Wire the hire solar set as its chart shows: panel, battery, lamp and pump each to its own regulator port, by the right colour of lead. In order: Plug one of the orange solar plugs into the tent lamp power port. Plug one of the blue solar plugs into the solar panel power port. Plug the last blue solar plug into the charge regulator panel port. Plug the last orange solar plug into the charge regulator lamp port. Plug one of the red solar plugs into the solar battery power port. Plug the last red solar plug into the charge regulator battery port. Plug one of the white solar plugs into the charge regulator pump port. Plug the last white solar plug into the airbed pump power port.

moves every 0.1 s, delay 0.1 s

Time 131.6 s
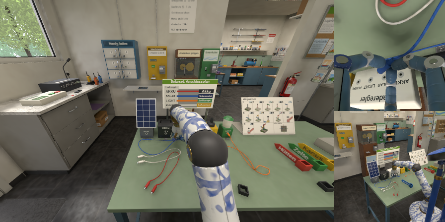C526 R521624398516595526438489577009t500485632i509507631m493508631e524552302

R442501497502474496500
R443501497502474496500
R443502497503474496500
R442501497504475495500
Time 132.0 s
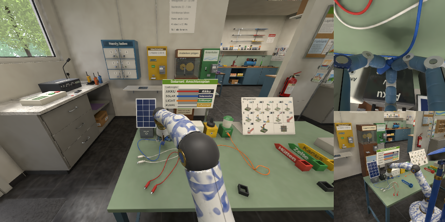C526 R496625397510594534412492546009t500485632i509507631m493508631e519552301

R442502498504475494500
R444506502504474494500
R448510508504475494500
R462517516504480495500
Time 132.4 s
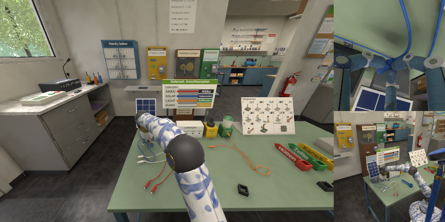C526 R471626398504591542400500509009t500485632i509507631m493508631e511556303

R478521522503486497500
R491518521502493499500
R498513515
R501506507
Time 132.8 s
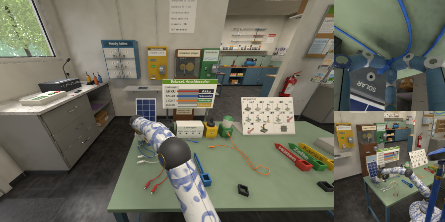C526 R462633405501589545400505492009t500485632i509507631m493508631e505565310

Rt500505498i497496497m502495497
hold
hold
hold
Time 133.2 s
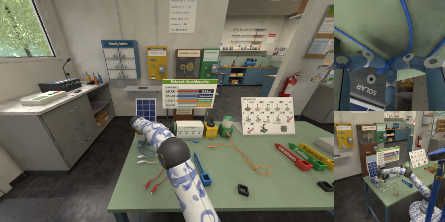C526 R462635407500589545400504492009t500485632i509507631m493508631e505566312

hold
R501498504501499499500
R501497508502498499500
R501496509
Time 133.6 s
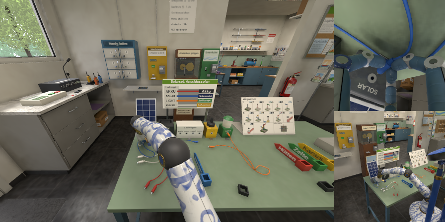C526 R462634408501589546401505491009t500485632i509507631m493508631e505566312

R501495509501499500500
R500497509
R500499508
R500500505
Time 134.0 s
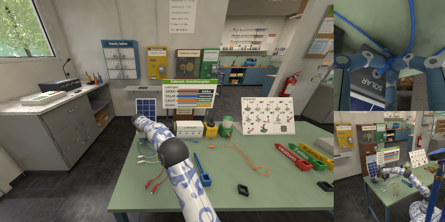C526 R462633412500588547401506490009t500485632i509507631m493508631e505568314

hold
hold
R500498501502500500500t500508496i494494495m505493495
R499496501503500500500t500511494i490492492m509491492
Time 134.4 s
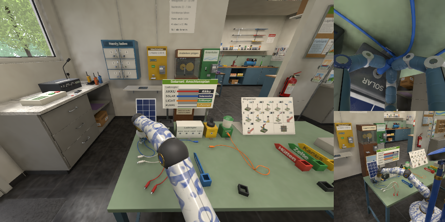C526 R462633413500588547401506490009t500485632i509507631m493508631e505569315

R499495500504500500500i489492491m509490491
R500493500506500500500t500512493i488491491m510490490
R500492500507500500500
R499492501506500500500
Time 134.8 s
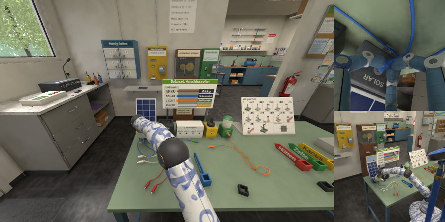C526 R462632413500585553401506490008t500484633i509507631m496508631e505567312

R499493504505500500500
R500495506504500500500t500514491m508490490
R500497507503500500500
R500497508503499500500
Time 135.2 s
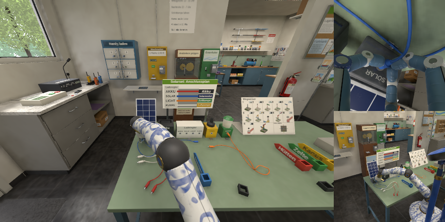C526 R462630414501582558401507491008t500484634i510506631m497508631e504565310

R500498508503499500500
R500499507
R500499508502500500500
R500499508
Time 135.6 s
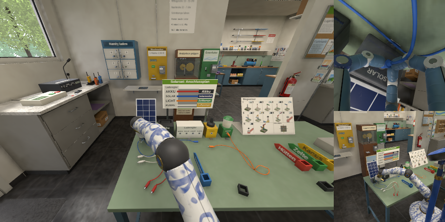C526 R462630415501580560401507491008t500484633i509506631m497508631e504565310

R500499508502499500500
hold
hold
R498501507502499500500
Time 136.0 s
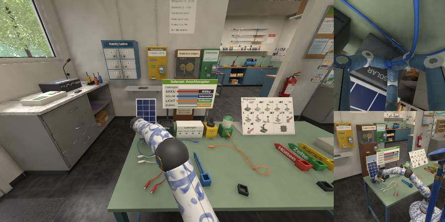C526 R462630415501579561401507492008t500484633i510506630m498508631e504565310

R497502507504499500500
R497500506
R498496506
R501495506
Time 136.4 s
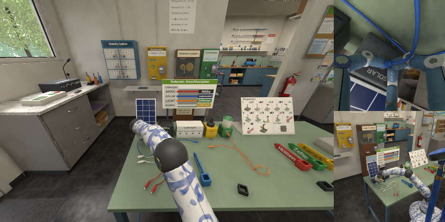C526 R462630416501577563401508492008t500484633i510506630m497508631e503564309

R503495506
R504498506
R503501506501500500500
R499502506
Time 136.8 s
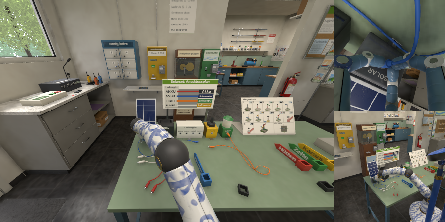C526 R462630416500577563401508491008t500484633i510507630m498508631e504564309

R497501505
R497499505
R499497506
hold
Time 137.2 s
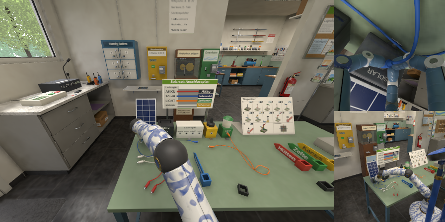C526 R462630416501577564401508492008t500484633i510506630m498508631e503564309

hold
R499497503
R499497500
R499497497
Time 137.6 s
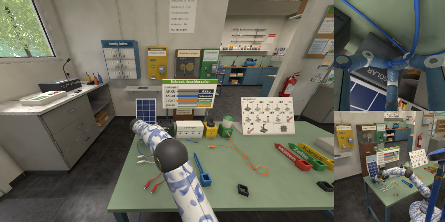C526 R462630415501577564401508492008t500484633i510506630m498508631e503564308

R500498495
hold
Ri488492491
Rt500509493i493495494m503492493
Rt500500497i504500499m493498499
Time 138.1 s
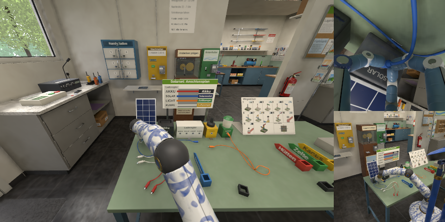C526 R462630414501577564401508492007t500484634i508506631m496508631e503563307

Rt500494499i511505501m486505501
Rt500493499i513505502m485505501
Rt500493500i513505502m488504502
Rt500497500i509504501
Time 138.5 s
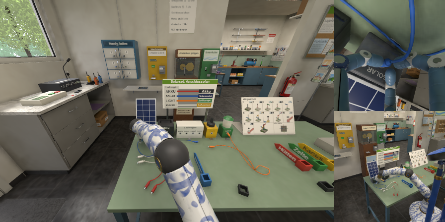C526 R462630414501577564401508492021t500480632i515510632m486510631e503563307

Rm493500502
Rt500501500i500500501
R501499499i497499500m493500502
R501499497m493500502
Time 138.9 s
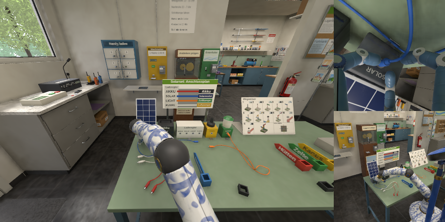C526 R462630414500577564401508491031t500477632i523513633m483511631e503562307

R501499494m493500502e498496493
R501500492
R500500493m500500501
Ri499499499m503500499
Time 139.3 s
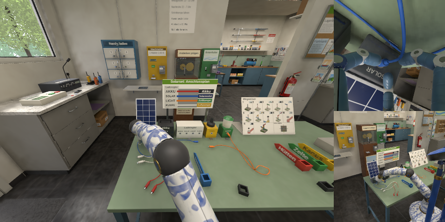C526 R462630411500577564401508491033t500477632i520512633m476511633e503561304

Rm504500499
hold
R501498499i499499500m502500500
R501493495
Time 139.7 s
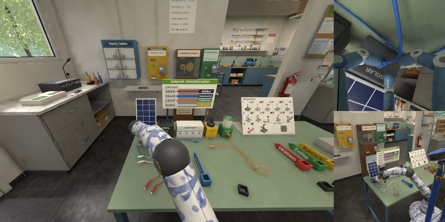C526 R462630410501577564401508492030t500477632i520512632m479511633e503561304

R502487489i499498500m501500500
R510482484498505503500i500499500
R522479482495512506500
R539484484493519510500i501501500
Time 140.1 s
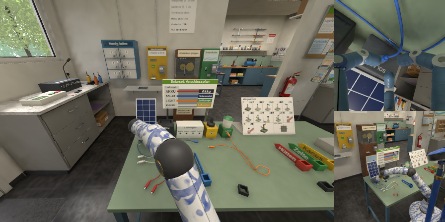C526 R464625406501578563400506494029t500477632i519511632m480511633e505557300

R552491487492525512500
R559496491491528512500
R560500494491528511500
R562501495491529510500
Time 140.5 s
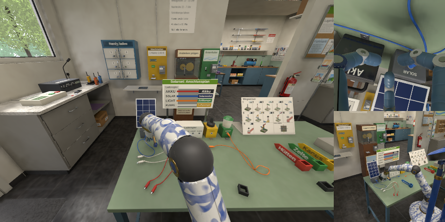C526 R484620400507584553404490528029t500477632i520511632m480511633e514550295

R561501495492530510500
R560500497493530509500
R561500500493530507500
R561501506493531505500
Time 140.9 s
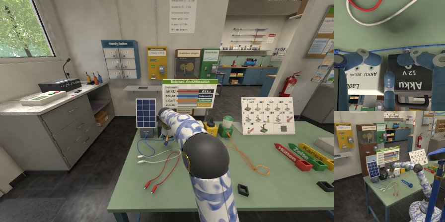C526 R511621397514591539428482567030t500477632i520511632m480511633e521549295

R559502512494531504500
R555508518495531503500
R550514520496530502500
R538522515498524501500
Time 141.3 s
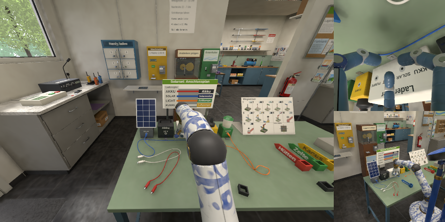C526 R537622401521595522468485594030t500477632i520511632m480511633e525555306

R527527507499517500500
R517523503500509500500
R509516501500503500500
R503507499
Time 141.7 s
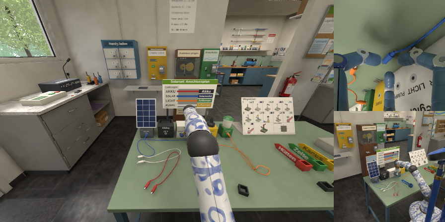C526 R550633405524596513495488599030t500477632i520511632m480511633e527563316

R501502500
hold
hold
R502502504
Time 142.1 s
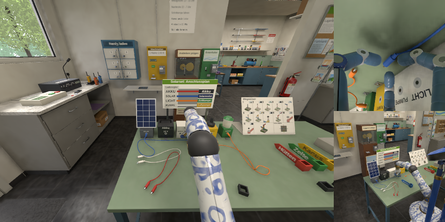C526 R551634405524596513495488599030t500477632i520511632m480511633e527563317

R505504507
R506507508
R505509507501500500500
R503510504
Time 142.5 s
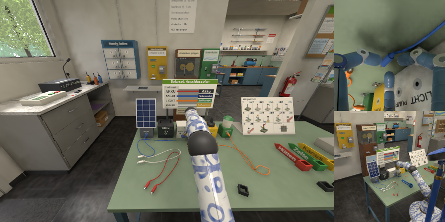C526 R553637408524596513495488599030t500477632i520511632m480511633e528565319

R501508501t500503500i498499500m503498500
R500504500t500505500i496498500m505497500
R500502500
R500501500t500504500i496498500m505497499
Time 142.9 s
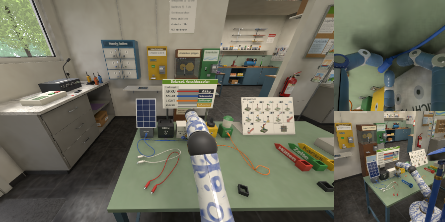C526 R553640408524596514495487599023t500481632i518510632m483510633e528566320

R500501500t500503500i496498500m505497499
R500501500t500503500i496498500m504497500
R500501500t500498500i496497500m504497500
R500502500i496497500m499500500
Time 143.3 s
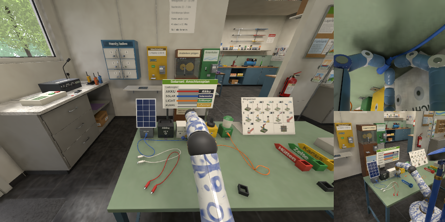C526 R553640408524596514495487599016t500483633i514509633m487508633e528566320

Ri496497500
Ri496497500
Ri496497500
Ri496497500
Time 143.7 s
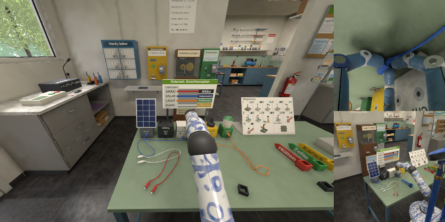C526 R553640408524596514495487599014t500482632i509506633m487508633e528566320

Ri496497500
R501501499t500500501i500499500m501499500
R501498497t500503499i497498497m504497497
R500494494500499500500t500506498i494496495m508495495
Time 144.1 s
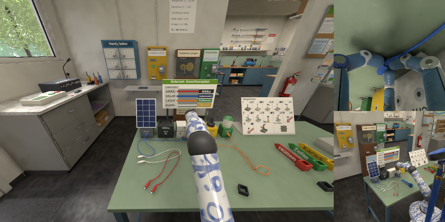C526 R553640408524596514495487599012t500482632i507505633m487508633e528566320

R500490491500493500500t500507497i493495494m508495494
R499488490500486500500t500505498i496496497m505496497
R497487489500477499500t500506498i496496497m505496497
R494486487500470499500t500506497i495495496m505495497
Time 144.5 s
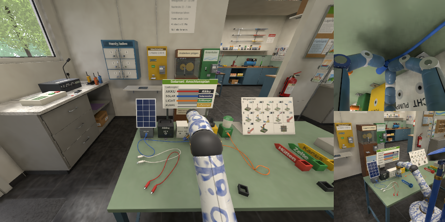C526 R553636404522596517480487597007t500483632i504504631m491507631e529561315

R489487486500467498500t500507496i493495494m506494495
R483490487501467497500t500508496i493494494m507494495
R478495491502467497500
R477499494502467496500
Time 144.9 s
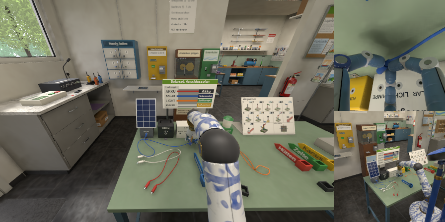C526 R547632399515595528436488576006t500484632i504504631m492508632e532553304

R479502502503468495500i492494494
R483504509504468494500
R490506513505468494500
R496505513505469493500t500508495m507493494e507502503
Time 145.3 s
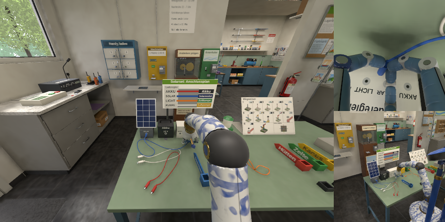C526 R538633401507592538407492535005t500484633i503503631m492507632e534550300

R499504512505475494500
R500503511504482495500
R501502508503491498500
R500501505501497500500
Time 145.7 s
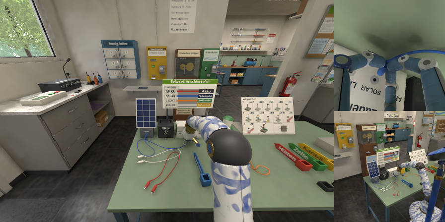C526 R537634407501589545400500502004t500484633i503503631m492507632e537551302

R500501503t500506497i495496496m504495496
hold
R500500500
hold
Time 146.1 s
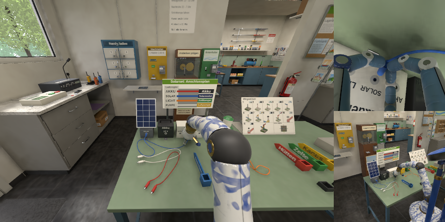C526 R537635408500589545400500501005t500484633i503503631m492507632e538552303

R500499499500501500500
R500495499500505502500
R499491499499509504500
R499493500498507504500
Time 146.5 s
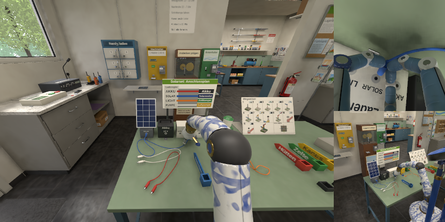C526 R537633408501589545400497506005t500484633i503503631m492507632e538551303

R500497503499503502500
R501499505
R500500506
R500500505
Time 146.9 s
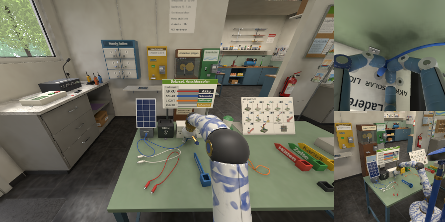C526 R537632409500590544401495511005t500484633i503503631m492507632e537552304

hold
R500499500
hold
hold
R500500501
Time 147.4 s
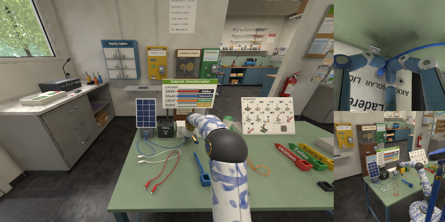C526 R537632410500590544401495511005t500484633i503503631m492507632e537553305

R500500502
hold
R500500501
Rt500507496i494496495m505494495
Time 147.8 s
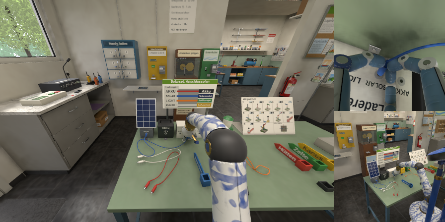C526 R537632410500590544401495511005t500484633i503503631m492507632e537553305

Rt500508496i493495495m506494495
Rt500510494i491494492m508492493
R500499501501500500500t500512492i488492489m511491490
R500498501503500500500m512490490
R500496501503500500500
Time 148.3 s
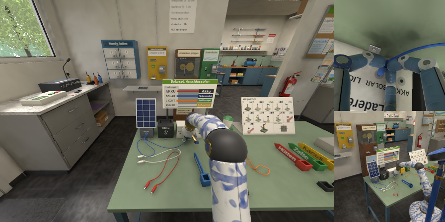C526 R537632410500589545401495511004t500484633i503503631m493507632e537553305

R500495501504500500500
R500495501504500500500t500513492i487492489
R501495501504500500500
R501497503504500500500
